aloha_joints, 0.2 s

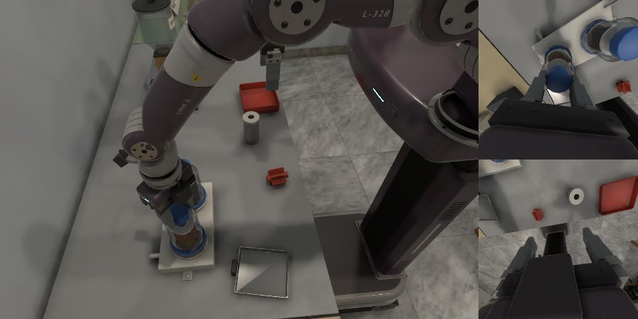R joints -16 9 27 122 0 22 16, 331 -113 302, 0 0 -100, 0 -100 0, 94. L joints -2 58 17 66 0 39 142, 558 174 179, 0 0 -100, -64 -77 0, 46. Torso joints 855. Base. Camera 431 506 709, -1 -65 -76, -100 8 -5
[-0.029, 1.011, 0.291, 1.156, 0.003, 0.679, 2.476, 0.49, -0.274, 0.158, 0.465, 2.136, -0.001, 0.383, 0.276, 1.00, 0.855, 0.000, 0.000, 0.000]

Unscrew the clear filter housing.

[-0.032, 1.009, 0.292, 1.155, 0.001, 0.682, 2.837, 0.39, -0.274, 0.158, 0.465, 2.136, -0.001, 0.383, 0.275, 1.00, 0.855, 0.000, 0.000, 0.000]
